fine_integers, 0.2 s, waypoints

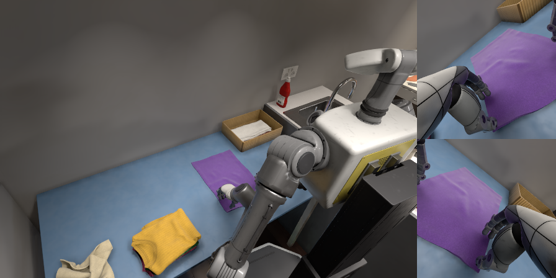R 334 38 47, 2 0 -100, 99 12 2, 45, tips 14 20 134, 25 81 135, 6 82 135, -12 82 131. L 316 248 47, 2 1 -100, -99 -11 -2, 45, tips 14 -20 134, 25 -81 135, 7 -82 135, -12 -82 132. Base. Camera -290 675 1081, 68 -33 -66, -39 -92 5
33434,3792,4703,20786,23338,291,4514,1357,2033,13440,2468,8147,13546,609,8186,13546,-1170,8176,13139,31561,24815,4717,-23251,20820,-205,4531,1353,-1995,13421,2458,-8125,13524,684,-8167,13519,-1152,-8216,13155,0,0,0

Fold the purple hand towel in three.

33618,3713,3903,20758,23304,373,4513,1367,2107,13442,2463,8057,13543,681,8076,13543,-1165,8092,13135,31745,24737,3917,-23233,20797,-293,4495,1366,-1972,13422,2452,-8053,13523,678,-8076,13512,-1146,-8130,13152,-1,-1,1
